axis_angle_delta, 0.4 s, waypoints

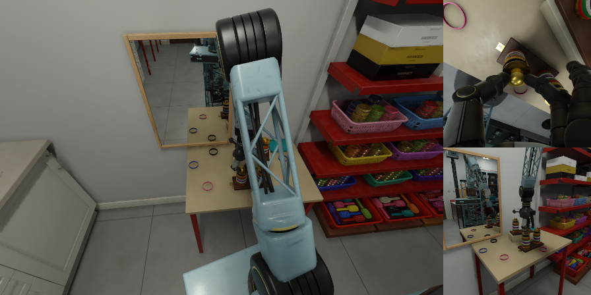R 591 -153 154, 1 -5 -100, 31 -95 5, 24, tips 0 -25 175, 30 95 177, 0 22 177, -30 95 177. Base. Camera 16 176 956, 66 -24 -71, -34 -94 0

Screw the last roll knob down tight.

position: 0.2 -0.1 0.0; rotation: -0.17 0.08 -0.98 1.7; gripper: 2.4; thumb: 0.0 -0.1 0.0; index: 0.0 0.1 0.0; middle: 0.0 0.1 0.0; ring: 0.0 0.1 0.0
base: 0.0 0.0 0.0
